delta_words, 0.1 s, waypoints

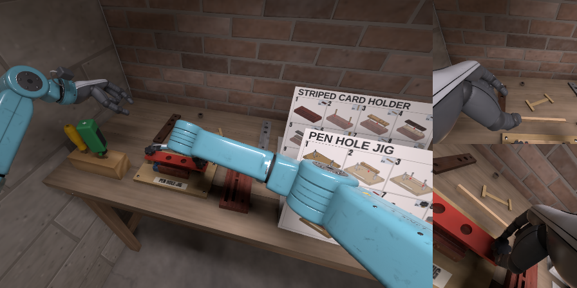R -51 488 416, 0 100 0, 30 0 95, 14, tips 7 28 123, 17 69 125, 7 45 62. L -268 329 495, 70 71 5, 8 0 -100, 25, tips 15 -19 124, 15 -75 125, 6 -43 74. Base. Head 0 45. Camera 1440, 0 70 71, 100 0 0

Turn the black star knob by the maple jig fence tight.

R right 3 up 1 away 1 cw 2 close 14t502502499i501498499m500500500 L right 1 open 1t500500500i500500501m500500500 B500500500
